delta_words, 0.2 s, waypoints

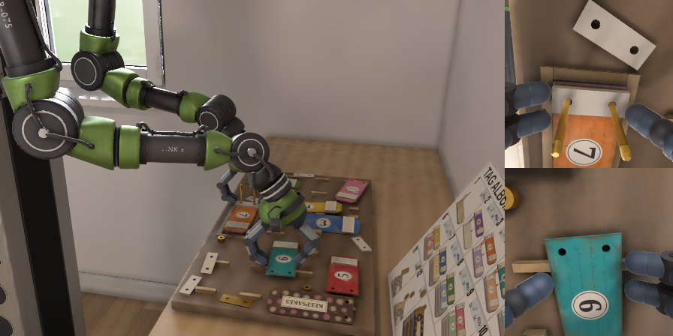R 62 542 853, -1 100 -7, -99 0 14, 50, tips 0 -34 131, 12 33 132, -12 33 132. L -7 543 1129, 2 100 0, 98 -2 -20, 53, tips 0 35 133, 12 -35 134, -12 -35 134. Base. Camera 583, 0 37 93, 100 -1 0

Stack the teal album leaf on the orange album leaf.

R down 11 tipaway 0 close 8t500504499i500495498m500496498 L up 28 away 1 tipaway 0 open 1t500500500i500501500m500501500 B500500500
